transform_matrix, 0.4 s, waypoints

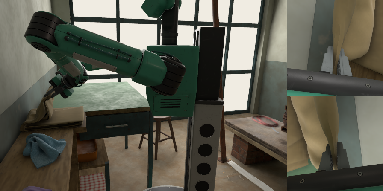R 719 -200 958, 60 58 -56, 55 21 81, 9. L 644 -3 960, 83 -6 -56, -56 -20 -81, 9. Base. Camera 111 977 1225, 6 -97 -25, -100 -6 1
right matrix: -0.584 0.549 0.598 0.719 0.789 0.210 0.578 -0.200 0.191 0.809 -0.556 0.958; gripper: 0.009
left matrix: 0.062 -0.558 0.828 0.644 -0.978 -0.199 -0.061 -0.003 0.199 -0.806 -0.558 0.960; gripper: 0.009
base: 0.000 0.000 0.000

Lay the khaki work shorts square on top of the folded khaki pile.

right matrix: -0.604 0.487 0.630 0.629 0.777 0.187 0.601 -0.231 0.175 0.853 -0.492 0.884; gripper: 0.004
left matrix: 0.051 -0.492 0.869 0.555 -0.983 -0.179 -0.043 -0.034 0.176 -0.852 -0.493 0.885; gripper: 0.004
